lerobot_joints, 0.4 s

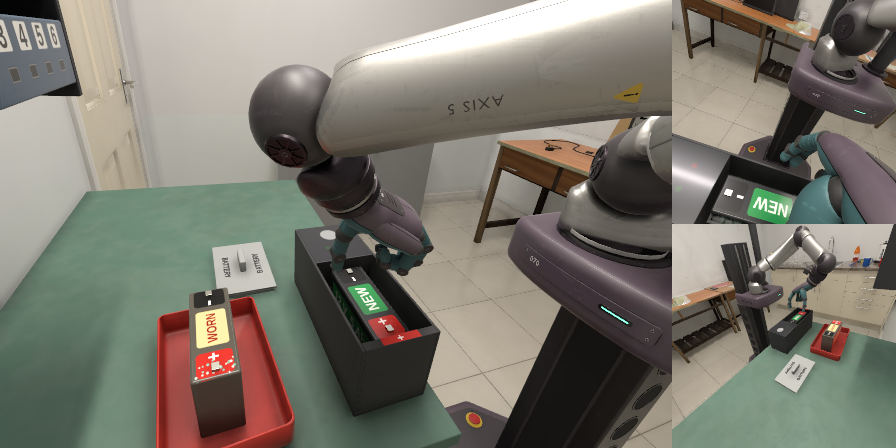R joints -46 61 -74 96 -151 -95 -26, 406 -68 163, -1 -31 -95, -99 10 -2, 78, tips 15 2 125, 23 94 126, 6 96 125, -10 41 66, -21 39 60. Torso joints 698. Base. Camera 591 269 410, -32 -83 -46, -94 33 6
{"j1.pos": -45.9, "j2.pos": 60.9, "j3.pos": -73.7, "j4.pos": 96.5, "j5.pos": -151.4, "j6.pos": -94.7, "j7.pos": -25.9, "grip.pos": 81, "thumb_x.pos": 15.2, "thumb_y.pos": 2.3, "thumb_z.pos": 124.5, "index_x.pos": 23.4, "index_y.pos": 94.3, "index_z.pos": 125.5, "middle_x.pos": 6.4, "middle_y.pos": 95.7, "middle_z.pos": 124.9, "ring_x.pos": -9.8, "ring_y.pos": 40.6, "ring_z.pos": 65.7, "little_x.pos": -21.1, "little_y.pos": 38.7, "little_z.pos": 59.7, "t1.pos": 697.8, "forward.pos": 0.0, "left.pos": 0.0, "turn_left.pos": 0.0}

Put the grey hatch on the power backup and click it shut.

{"j1.pos": -33.0, "j2.pos": 64.9, "j3.pos": -73.4, "j4.pos": 87.7, "j5.pos": -142.0, "j6.pos": -107.5, "j7.pos": -8.9, "grip.pos": 46, "thumb_x.pos": 15.1, "thumb_y.pos": 19.9, "thumb_z.pos": 124.4, "index_x.pos": 23.3, "index_y.pos": 76.3, "index_z.pos": 125.4, "middle_x.pos": 6.4, "middle_y.pos": 77.2, "middle_z.pos": 125.6, "ring_x.pos": -9.8, "ring_y.pos": 40.5, "ring_z.pos": 65.0, "little_x.pos": -21.3, "little_y.pos": 39.2, "little_z.pos": 59.3, "t1.pos": 697.8, "forward.pos": -0.2, "left.pos": -0.1, "turn_left.pos": 0.0}
